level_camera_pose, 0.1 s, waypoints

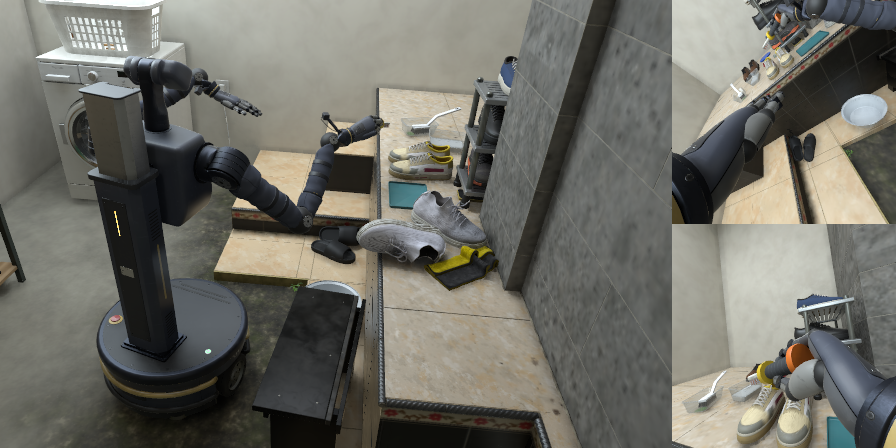R 191 672 1815, 54 31 78, 69 -70 -20, 11, tips 14 33 123, 24 64 126, 5 54 124, -10 43 56, -22 41 51. L -368 747 1961, 20 98 -1, -98 20 3, 30, tips 56 -104 74, 27 -144 97, 4 -153 102, -18 -145 97, -40 -123 85. Base. Camera 1564, 3 53 85, 100 -6 0
R548668704554531578569430480011t500500500i500500500m500500500r500500500l500500500 L408687740520598499402520503030t500500500i500500500m500500500r500500500l500500500 B500500500

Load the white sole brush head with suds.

R548668704554531578569431481000t507531486i495469486m500498499r500499500 Lm500499500r500501501 B512500497
